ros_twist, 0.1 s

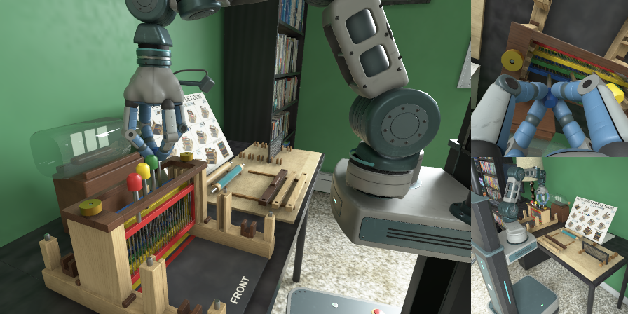R 541 223 219, 4 2 -100, 55 83 4, 14, tips 0 -16 155, 16 0 156, 0 17 156, -17 0 156. Base. Camera 268 679 388, 23 -92 -33, -97 -25 2

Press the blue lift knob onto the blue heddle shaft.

twist: {linear: {x: 0.000, y: 0.004, z: -0.027}, angular: {x: 0.00, y: 0.00, z: 0.00}}
gripper: {position: 0.000}
thumb: {thumb_x: 0.000, thumb_y: 0.000, thumb_z: 0.000}
index: {index_x: 0.000, index_y: 0.000, index_z: 0.000}
middle: {middle_x: 0.000, middle_y: 0.000, middle_z: 0.000}
ring: {ring_x: 0.000, ring_y: 0.000, ring_z: 0.000}
cmd_vel: {linear: {x: 0.000, y: 0.000}, angular: {z: 0.00}}
